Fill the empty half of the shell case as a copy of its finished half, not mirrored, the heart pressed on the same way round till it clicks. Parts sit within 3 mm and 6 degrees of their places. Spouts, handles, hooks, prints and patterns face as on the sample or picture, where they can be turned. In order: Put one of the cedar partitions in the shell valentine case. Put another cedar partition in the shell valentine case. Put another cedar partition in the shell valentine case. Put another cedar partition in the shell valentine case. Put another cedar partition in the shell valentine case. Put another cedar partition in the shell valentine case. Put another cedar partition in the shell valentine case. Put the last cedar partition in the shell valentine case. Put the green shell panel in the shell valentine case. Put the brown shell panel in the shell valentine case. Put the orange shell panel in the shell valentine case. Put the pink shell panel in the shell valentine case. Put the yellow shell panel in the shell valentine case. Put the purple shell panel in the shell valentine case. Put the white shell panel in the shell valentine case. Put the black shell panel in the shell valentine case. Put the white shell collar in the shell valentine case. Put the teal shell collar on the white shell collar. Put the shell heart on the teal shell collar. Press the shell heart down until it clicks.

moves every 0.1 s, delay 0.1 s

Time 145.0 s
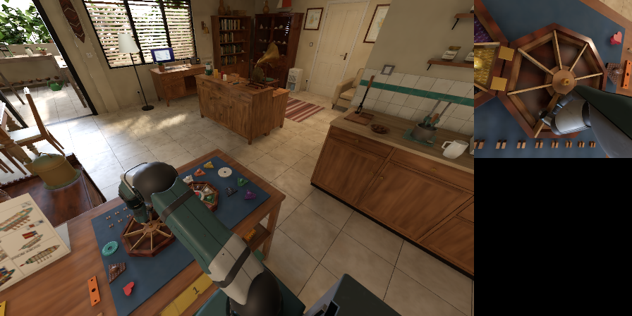C538 R385681381477569569503571430000t538551617i521546620m505540564e449570322

R501507500
R501507500
R501508500
R501507500
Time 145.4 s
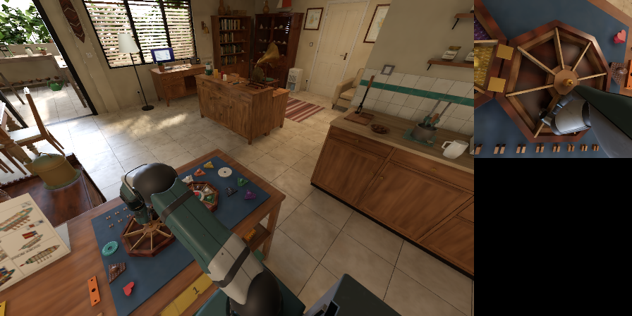C538 R386684380477569569503571430000t538551617i521546619m505540564e449571323

R501505500
hold
hold
hold
hold
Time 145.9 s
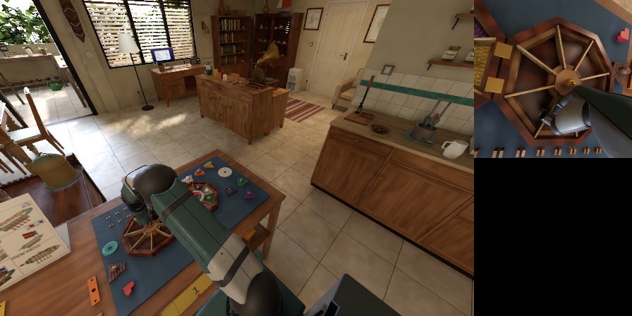C538 R386685380477569569503571430000t538551617i521545619m505540564e448572323

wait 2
Rt512484503
Rt517476504i499499500
Rt518469503
Rt516495496
Rt515511491i499500501
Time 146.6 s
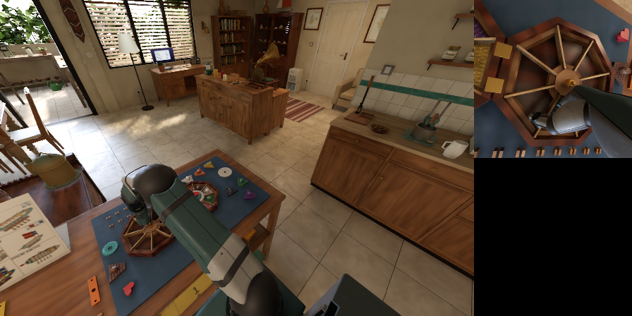C538 R386685380477569569503571430000t553530621i520545619m505540564e448572323

Rt510518491i500500501
Ri501501500
Ri502501499
hold
